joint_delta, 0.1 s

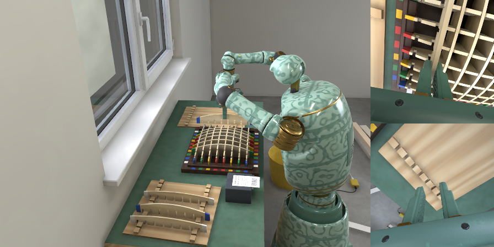R joints 136 51 -114 84 -108 111 -86, 589 -347 181, 0 0 -100, 98 -18 0, 25. L joints 130 -9 -106 69 148 -99 118, 523 -97 148, -1 1 -100, -26 96 2, 5. Torso joints 164. Base. Camera -97 1543 1001, 42 -79 -45, -90 -44 -6

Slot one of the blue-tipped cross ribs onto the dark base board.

R496500500499501497501500 L484499506500481505503495 T502 B500500500
